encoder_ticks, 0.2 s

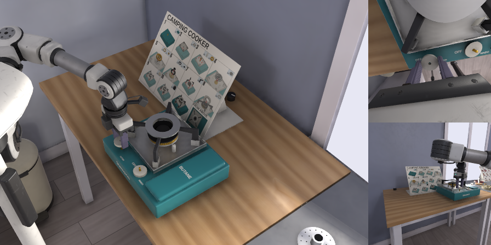R joints -35 99 87 136 82 86 111, 522 -184 112, 1 0 -100, -53 -85 -1, 40. Torso joints 598. Base. Camera -259 -730 1089, 66 28 -70, 39 -92 -1
1649,3172,3037,3591,2981,3028,3315,40,598,0,0,2048

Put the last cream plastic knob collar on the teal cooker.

1649,3170,3038,3589,2981,3028,3318,30,598,0,0,2048
